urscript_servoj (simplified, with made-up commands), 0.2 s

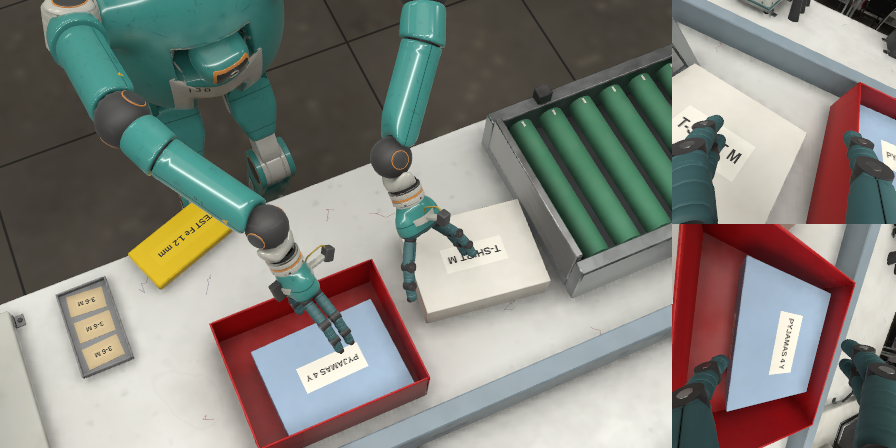R joints 129 28 -120 49 124 -48 22, 737 -24 141, 48 16 -86, 82 27 51, 123, tips 0 -71 145, 12 70 147, -12 70 146. L joints 130 53 -124 86 -112 42 11, 720 217 118, 70 11 -71, 33 -93 18, 126, tips 0 75 146, 12 -74 147, -12 -74 147. Torso joints 437. Camera 1338 -212 1767, -42 16 -89, 39 92 -2
right: servoj([2.2517, 0.4917, -2.0874, 0.8548, 2.1677, -0.8291, 0.3788])
right: rq_move(5)
right: set_thumb([0.000, -0.071, 0.145])
right: set_index([0.012, 0.070, 0.147])
right: set_middle([-0.012, 0.070, 0.146])
left: servoj([2.2673, 0.9289, -2.1703, 1.4967, -1.9465, 0.7310, 0.1962])
left: rq_move(0)
left: set_thumb([0.000, 0.075, 0.146])
left: set_index([0.012, -0.074, 0.147])
left: set_middle([-0.012, -0.074, 0.147])
set_torso([0.437])

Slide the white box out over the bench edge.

right: servoj([2.2387, 0.4854, -2.0835, 0.8436, 2.1678, -0.8299, 0.3738])
right: rq_move(7)
right: set_index([0.012, 0.070, 0.146])
left: servoj([2.1528, 0.9594, -2.1463, 1.3554, -2.0418, 0.5923, -0.0572])
set_torso([0.439])
